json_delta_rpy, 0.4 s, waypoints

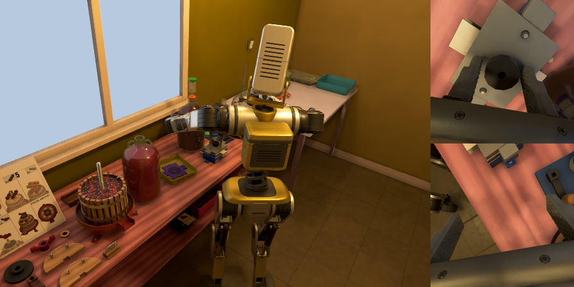R 509 -18 180, -21 39 -90, 88 48 0, 103. L 422 141 97, -7 3 -100, 33 94 0, 49. Base. Camera -1074 324 999, 85 -10 -52, -8 -99 7

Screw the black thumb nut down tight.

{"right": {"position": {"x": -0.2, "y": 0.0, "z": 0.4}}, "left": {"position": {"x": -0.4, "y": -1.0, "z": -0.2}, "rotation": {"roll": 0.2, "pitch": -0.4, "yaw": 51.7}}}
